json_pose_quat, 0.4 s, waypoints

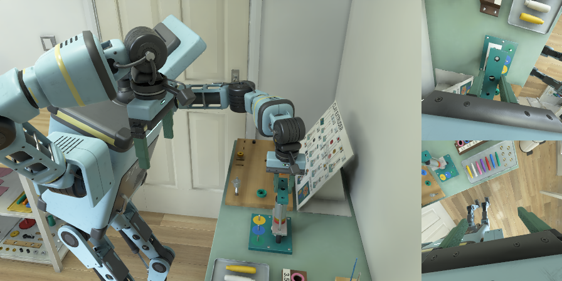R 328 -281 509, 0 0 -100, 0 -100 0, 110. L 574 38 202, 0 0 -100, -99 -14 0, 32. Base. Camera 633 -846 904, -27 81 -52, 95 30 -2
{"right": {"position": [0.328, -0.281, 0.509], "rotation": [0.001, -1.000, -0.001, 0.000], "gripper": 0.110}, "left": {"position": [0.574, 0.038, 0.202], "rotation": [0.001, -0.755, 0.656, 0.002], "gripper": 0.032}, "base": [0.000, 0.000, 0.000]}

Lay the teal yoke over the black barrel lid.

{"right": {"position": [0.328, -0.281, 0.508], "rotation": [0.000, -1.000, 0.000, 0.000]}, "left": {"position": [0.574, 0.038, 0.190], "rotation": [0.001, -0.755, 0.656, 0.001], "gripper": 0.000}}
